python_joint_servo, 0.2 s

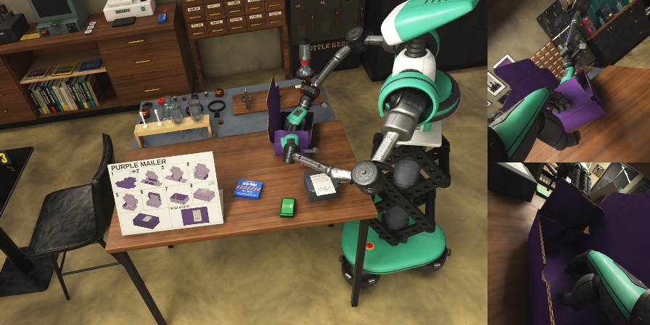R joints 80 37 -108 92 80 -20 -4, 486 -16 821, 6 10 -99, 47 87 12, 39, tips 15 20 125, 21 74 125, 4 75 126, -13 75 121, -28 76 109. L joints 29 60 -41 98 120 -50 -74, 447 167 894, 10 -40 -91, -25 88 -41, 50, tips 15 -17 124, 21 -81 125, 4 -84 125, -13 -85 122, -28 -87 109. Torso joints 301. Base. Camera 83 1451 2069, 32 -66 -67, -94 -33 -12
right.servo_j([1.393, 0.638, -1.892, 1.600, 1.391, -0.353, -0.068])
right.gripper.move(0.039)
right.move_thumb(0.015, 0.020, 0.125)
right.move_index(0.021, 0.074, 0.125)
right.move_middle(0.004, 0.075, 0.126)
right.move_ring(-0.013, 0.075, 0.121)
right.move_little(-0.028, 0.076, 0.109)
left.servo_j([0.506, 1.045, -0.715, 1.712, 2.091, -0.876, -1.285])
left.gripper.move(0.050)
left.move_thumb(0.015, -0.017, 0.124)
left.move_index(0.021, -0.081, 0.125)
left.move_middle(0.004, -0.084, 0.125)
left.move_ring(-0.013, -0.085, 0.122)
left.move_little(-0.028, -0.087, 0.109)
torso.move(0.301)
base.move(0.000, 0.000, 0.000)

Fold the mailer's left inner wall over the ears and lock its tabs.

right.servo_j([1.352, 0.628, -1.901, 1.564, 1.408, -0.303, -0.111])
right.gripper.move(0.040)
right.move_thumb(0.016, 0.019, 0.125)
right.move_little(-0.028, 0.077, 0.109)
left.servo_j([0.515, 0.972, -0.701, 1.653, 2.124, -0.915, -1.351])
left.gripper.move(0.044)
left.move_thumb(0.015, -0.010, 0.124)
left.move_index(0.021, -0.084, 0.125)
left.move_middle(0.004, -0.083, 0.125)
left.move_ring(-0.013, -0.084, 0.122)
left.move_little(-0.028, -0.086, 0.109)
torso.move(0.300)
